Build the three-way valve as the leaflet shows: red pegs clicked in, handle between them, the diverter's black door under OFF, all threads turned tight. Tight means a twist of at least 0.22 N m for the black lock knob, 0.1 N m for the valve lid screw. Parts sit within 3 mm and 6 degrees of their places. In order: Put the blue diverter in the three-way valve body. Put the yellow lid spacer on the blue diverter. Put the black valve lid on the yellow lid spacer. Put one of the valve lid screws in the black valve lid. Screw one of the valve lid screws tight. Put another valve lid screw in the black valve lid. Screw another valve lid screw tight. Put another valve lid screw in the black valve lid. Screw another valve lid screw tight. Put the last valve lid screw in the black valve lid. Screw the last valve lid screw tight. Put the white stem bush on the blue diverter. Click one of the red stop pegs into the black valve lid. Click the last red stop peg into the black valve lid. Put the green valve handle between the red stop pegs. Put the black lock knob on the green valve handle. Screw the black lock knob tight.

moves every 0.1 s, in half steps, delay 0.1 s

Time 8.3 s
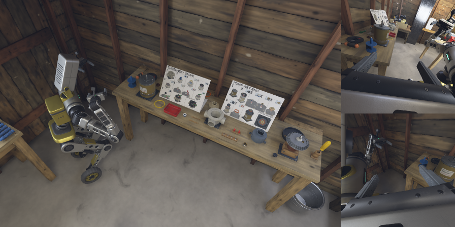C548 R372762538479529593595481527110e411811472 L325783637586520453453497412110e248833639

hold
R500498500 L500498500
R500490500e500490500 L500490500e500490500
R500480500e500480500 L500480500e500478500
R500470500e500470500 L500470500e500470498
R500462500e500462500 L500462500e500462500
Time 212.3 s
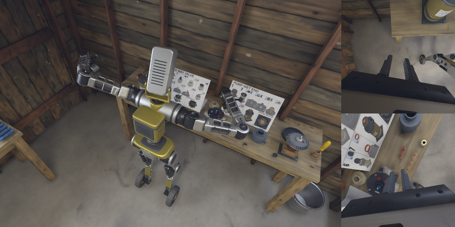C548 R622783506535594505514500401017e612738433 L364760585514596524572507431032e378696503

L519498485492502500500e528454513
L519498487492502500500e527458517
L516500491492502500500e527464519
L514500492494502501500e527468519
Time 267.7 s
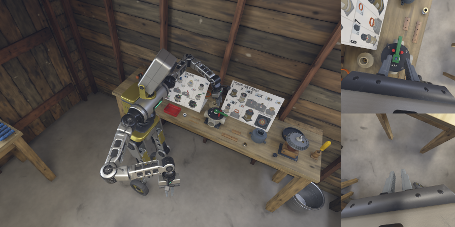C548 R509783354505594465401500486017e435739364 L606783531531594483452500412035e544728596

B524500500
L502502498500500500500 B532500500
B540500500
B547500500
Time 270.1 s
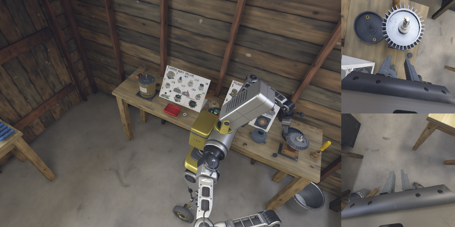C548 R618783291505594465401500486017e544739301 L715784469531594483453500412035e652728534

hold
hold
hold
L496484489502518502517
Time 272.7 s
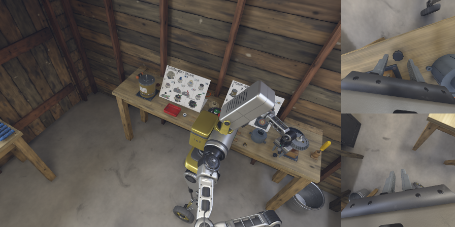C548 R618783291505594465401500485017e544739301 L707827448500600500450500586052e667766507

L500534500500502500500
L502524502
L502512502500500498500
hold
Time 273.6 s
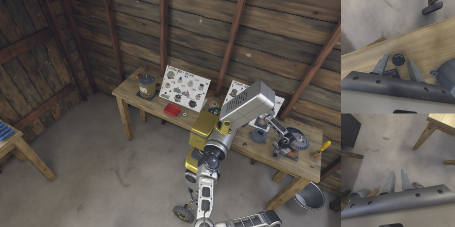C548 R618783291505594465401500485017e544739301 L708834448500600500450500587031e666768507

L500500500500500500490
L500500500500500500490
L500500500500500500490
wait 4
L500476500500494500500
L500450500500484500500
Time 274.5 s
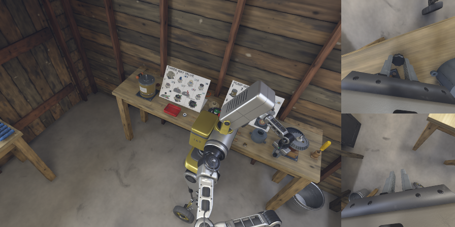C548 R618783291505594465401500485017e544739301 L707832448500600500449500586030e667767507

L500424498500462500500
L498406498500444502500
L498392498500432502500
L496388499500428500500
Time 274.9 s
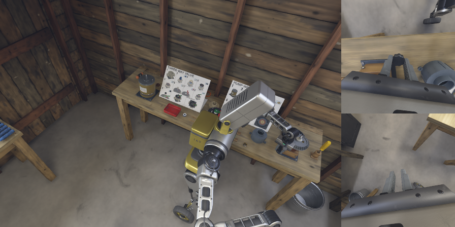C548 R618783291505594465401500485017e544739301 L707812448500600500420500560030e669762509

L494386497500426500500
L495386495500426502500e523454494
L493386493500426502500e530432493
L491386492500426500500e527422495
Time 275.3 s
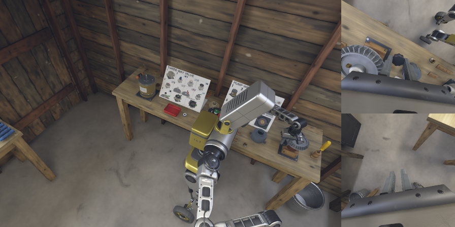C548 R618783291505594465401500485017e544739301 L706787447500600500400500509030e673752508

L489386492500426500500e524422490
L488386490500426502500e521424486
L485386485500426502500e517424485
Re498498500 L481388482500426500500e514420480
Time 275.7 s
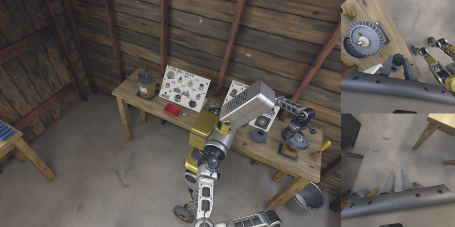C548 R618783291505594465401500485017e544738301 L703762445500600500411500455030e678735506

L476390477500426500500e508414479
L469394472500426500500e502410476
L455408459500426500500e502420468
L445436449500426500500e500432465
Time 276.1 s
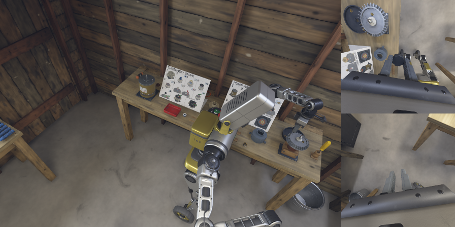C548 R618783291505594465401500485017e544739301 L696740438500600500448500415030e679717500

L443498447500426500500e495452481
L448558452500426500500e495476495
L462596464498426502500e500502500
L474610475498426502500e506522503
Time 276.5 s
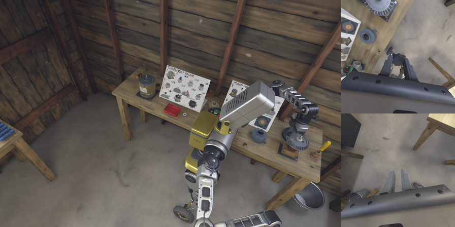C548 R618783291505594465401500485017e544739301 L685748428500600500500500400030e678711497

L483616483498426500500e510536502
L488614488500428500500
L491606492500432500500
L494594497498440500500
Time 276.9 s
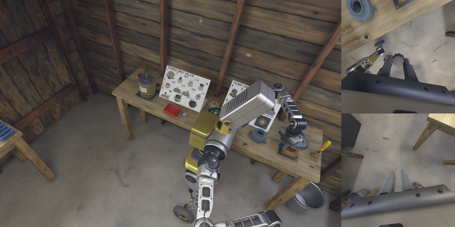C548 R618783291505594465401500485017e544738301 L682773425500600501552501414030e680719497

L498568500498454500500
L500544500500470500500
L500522500500486500500
hold
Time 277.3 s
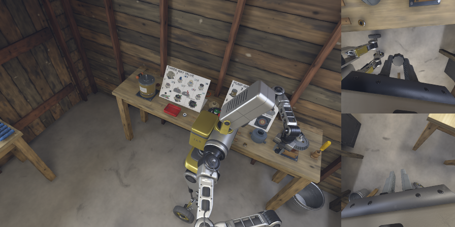C548 R618783291505594465401500485017e544738301 L682784425500600500571500430030e681723497

L500498500
hold
hold
hold
B500500502
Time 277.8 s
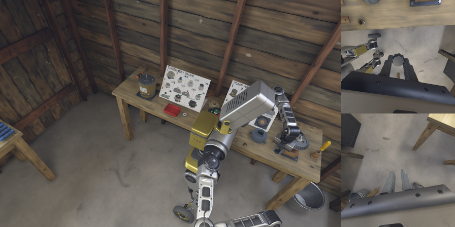C548 R618783291505594465401500485017e544738301 L682784425500600500571500429030e681723497

B500500507
B500500515
B500500523
R502500500 B500500531
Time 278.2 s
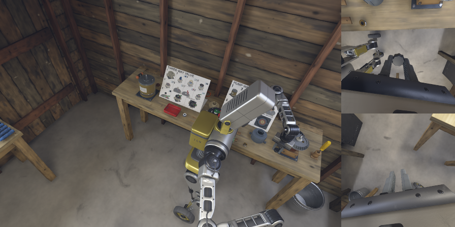C548 R623783293506594465402500481017e549738300 L682784429500600500574500432030e678723502

L500500502 B500500538
B500500545
B500500552
R502500502 B499500558
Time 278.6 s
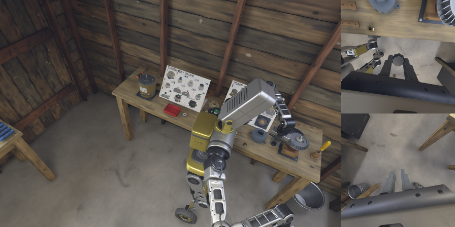C548 R641783301511594467405500468017e567738298 L680784444500600500582500443030e667723515

B500500563
B500500568
B500500573
L500500502 B500500576
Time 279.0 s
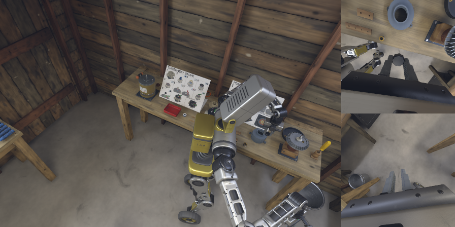C548 R666783318517594470414500450017e594739299 L675784466500600499592500461030e647723533

B500500579
B500500581
B500500582
B500500582
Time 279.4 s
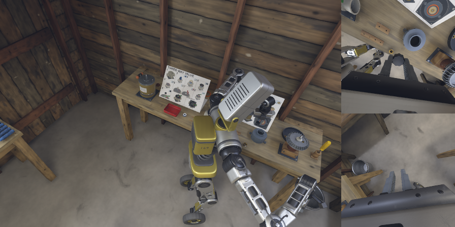C548 R693783348525594475431500428017e625739308 L661784492500600499599500488030e620723548

B500500582
B500500582
B500500580
B500500577
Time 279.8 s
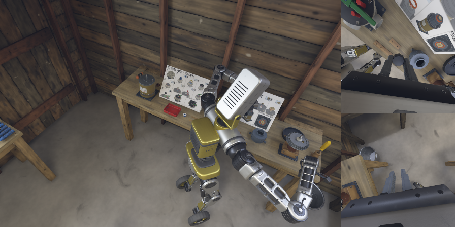C548 R707783375530594481448500415017e653739325 L645784510500600499600500509030e589723555

B500500574
B500500570
B500500565
B500500560
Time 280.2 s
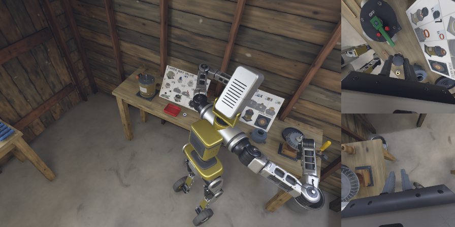C548 R716783405533594488467500406017e673739344 L626784523500600499595500530030e562723556

B500500554
B500500548
L502500498 B500500541
R500500498 B500500534
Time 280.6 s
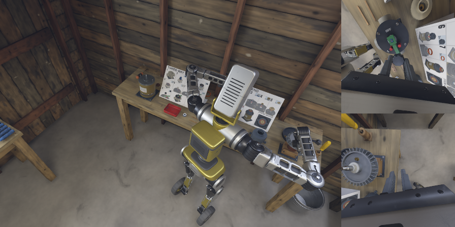C548 R718783427534594493482500402017e685739360 L611784530500600500590500544030e543723553

B500500526
B500500518
R500500498 B500500510
hold
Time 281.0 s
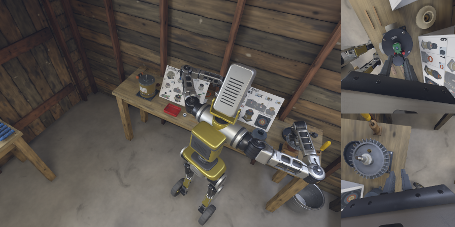C548 R718783435535594495488500401017e688738366 L605784532500600500587500550030e536723551

hold
R485500514499488506528 L496520501500506500500
R468502529498476512500 L491540502500512500500
R448502549499462518500 L491556502500516500500
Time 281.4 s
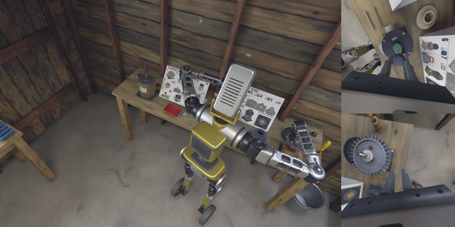C548 R714783438531595498496499400045e689739368 L605788532500600500589500546030e535725551

R433504563499448524500 L496560501500516500500
R424504569501440527500 L498550502502510500500
R419504574505436527500 L498532500502504500500
R417506576509434526500 L500516500
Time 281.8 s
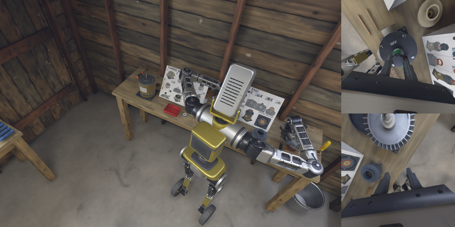C548 R698784453511599508539503408045e692741377 L604799532500600500592500538030e536729551

R417508576512434525500 L500504500
R419506574516434521500
R419506574519434520500e505518548
R417506574523436519500e503518551
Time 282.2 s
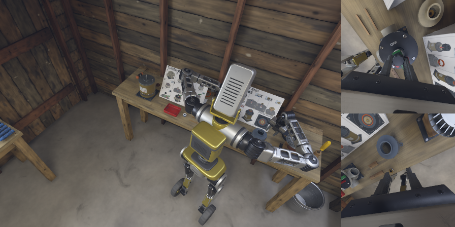C548 R680786469488598519576521439045e694746388 L604799532500600500592500538030e536729551

R417506576527436517500
R417508574532438516500
R419508574534440515500
R419508574536440513500
